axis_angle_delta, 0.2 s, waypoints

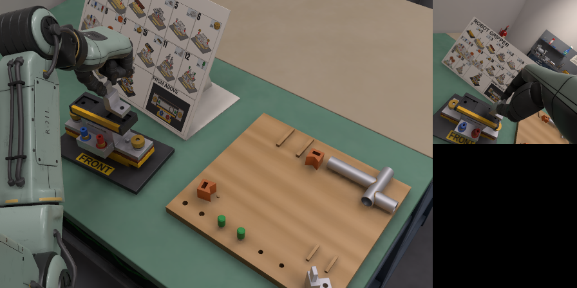R 623 190 214, 15 6 -99, 97 -21 13, 2, tips 21 42 149, 21 72 150, 8 54 76, -14 52 67. Base. Camera 15 -265 819, 64 25 -73, 36 -93 -1

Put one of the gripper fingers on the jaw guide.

position: 0.1 0.3 -0.7; rotation: 0.64 -0.74 0.22 0.5; gripper: 0.0; thumb: 0.2 1.2 -0.3; index: 0.2 -1.1 -0.4; middle: 0.0 0.0 0.0; ring: 0.0 0.0 0.0
base: 0.0 0.0 0.0
